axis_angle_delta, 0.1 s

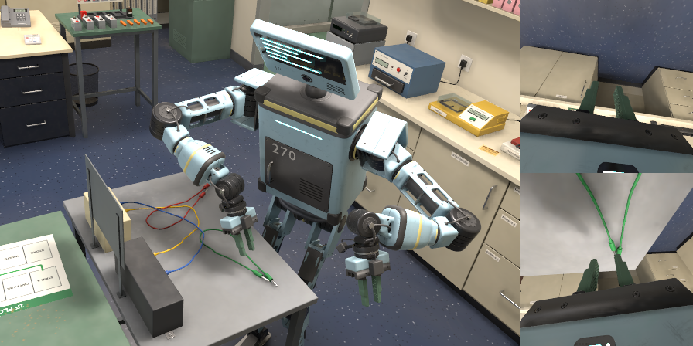R 388 20 89, 9 47 -88, -99 16 -2, 29. L 425 440 181, 25 43 -87, -87 49 -1, 29. Base. Camera 1479 649 1196, -73 -41 -54, -55 83 11

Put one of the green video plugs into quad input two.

right position: 0.1 0.9 -1.9; rotation: -0.05 -0.81 -0.59 0.1
left position: 0.0 0.0 0.0; rotation: -0.49 0.45 -0.75 0.1
base: 0.0 0.0 0.0
